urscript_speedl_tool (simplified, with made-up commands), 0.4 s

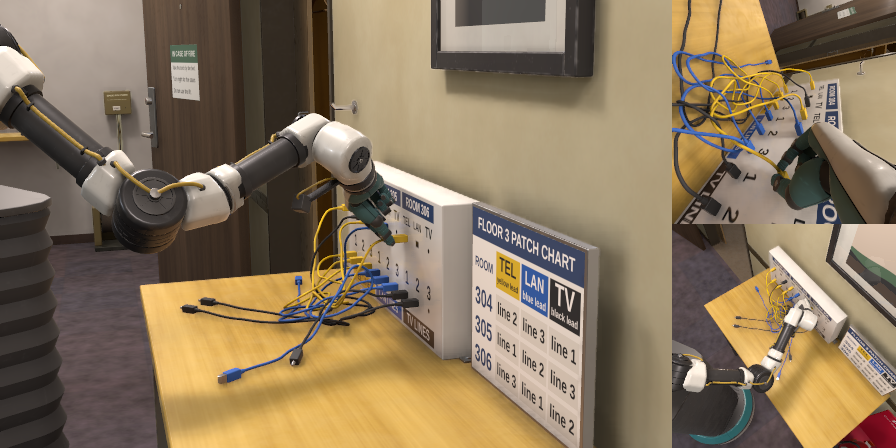R 80 328 1549, 58 80 16, -27 0 96, 0, tips 17 36 123, 17 56 124, 7 43 68, -10 40 61, -21 40 55. Base. Camera 496, 0 19 98, 100 2 0

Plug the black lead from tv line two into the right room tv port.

speedl(in_tool([-0.023, -0.001, -0.095, 0.07, 0.00, 0.07]), a=5)
rq_move(208)
set_thumb([-0.002, -0.011, 0.001])
set_index([-0.003, 0.012, 0.001])
set_middle([0.000, 0.002, 0.008])
set_ring([0.000, 0.002, 0.004])
set_little([-0.001, 0.000, 0.004])
set_base([0.000, 0.000, 0.000])
